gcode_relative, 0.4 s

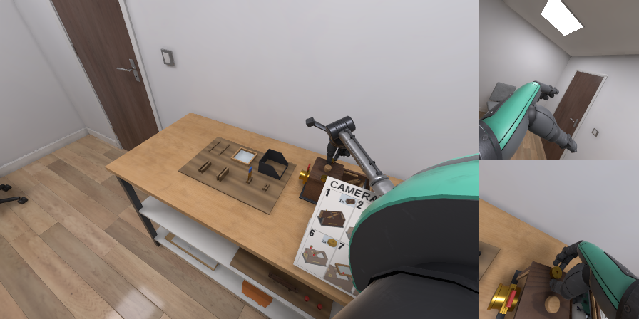R 413 -650 144, -2 1 -100, 29 -96 -1, 26, tips 14 25 124, 24 67 125, 6 65 125, -10 43 56, -22 41 51. L 380 459 682, 69 -71 -15, -69 -58 -44, 96, tips 15 12 123, 21 -106 124, 4 -106 125, -13 -107 122, -28 -104 102. Base. Head -30 41. Camera 75 -42 667, 65 -37 -66, -50 -87 0

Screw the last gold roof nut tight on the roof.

T1 G91 G1 X1.2 Y0.1 Z0.5 A0.2 B-0.4 C43.2 S28.4
T1 M100 (thumb) 0.4 1.4 0.0
T1 M100 (middle) 0.0 3.0 0.0
T1 M100 (ring) -0.1 -2.7 5.2
T1 M100 (little) -0.3 -0.8 5.3
